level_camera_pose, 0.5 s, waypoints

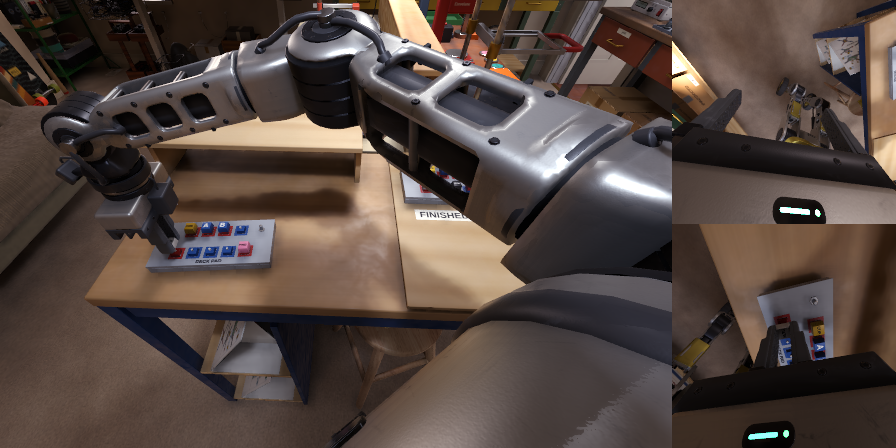R -281 381 298, 0 100 0, -5 0 100, 17. L -422 123 -64, 0 100 0, 62 0 78, 110. Base. Head -34 49. Camera 438, 0 75 66, 100 0 0
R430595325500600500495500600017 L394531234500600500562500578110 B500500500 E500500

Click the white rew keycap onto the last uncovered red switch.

R430601324500600500494500600008
